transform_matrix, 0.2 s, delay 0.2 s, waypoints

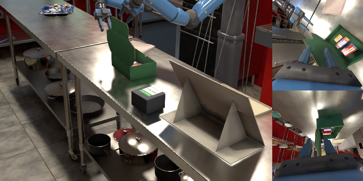R 651 -258 1165, 12 68 -72, -99 8 -9, 40. L 649 -36 1283, 9 -68 -73, -40 65 -65, 45. Base. Camera 1586 1641 1801, -46 -77 -44, -86 52 0
right matrix: 0.001 -0.993 0.122 0.651 -0.727 0.083 0.681 -0.258 -0.686 -0.089 -0.722 1.165; gripper: 0.040
left matrix: -0.913 -0.398 0.088 0.649 -0.348 0.649 -0.676 -0.036 0.212 -0.648 -0.731 1.283; gripper: 0.045
base: 0.000 0.000 0.000

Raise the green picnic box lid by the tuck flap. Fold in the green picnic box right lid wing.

right matrix: -0.009 -0.994 0.112 0.655 -0.729 0.083 0.679 -0.256 -0.684 -0.076 -0.725 1.165
left matrix: -0.799 -0.574 0.179 0.659 -0.467 0.404 -0.786 -0.034 0.379 -0.712 -0.591 1.317; gripper: 0.042
base: 0.000 0.000 -0.001
